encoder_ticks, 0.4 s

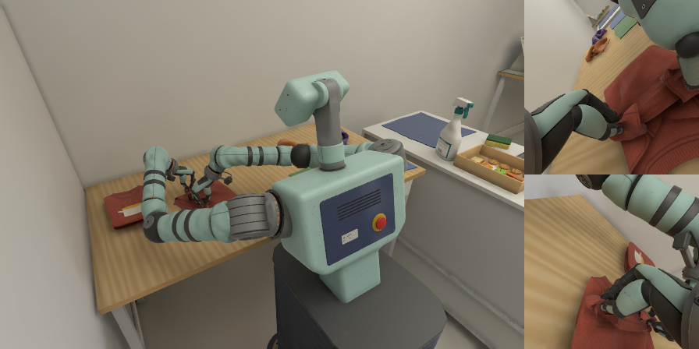R joints 94 0 -56 64 85 -75 22, 488 253 826, 0 0 -100, 24 97 0, 0, tips 10 28 104, 18 38 104, 4 41 105. L joints 61 53 -19 77 120 -103 -17, 614 265 826, 0 0 -100, -31 95 0, 0, tips 12 -31 105, 18 -42 105, 6 -44 106. Torso joints 131. Base. Camera -401 466 1523, 74 -39 -55, -48 -87 -4
3112,2045,1408,2781,3013,1198,2300,0,10,28,104,18,38,104,4,41,105,2740,2646,1835,2927,3412,881,1853,0,12,-31,105,18,-42,105,6,-44,106,131,0,0,2048

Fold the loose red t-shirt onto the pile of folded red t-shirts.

3116,2035,1408,2765,3012,1202,2294,0,14,48,96,16,32,100,4,40,102,2738,2649,1837,2925,3415,879,1848,0,15,-50,95,17,-34,100,4,-41,102,131,0,0,2048
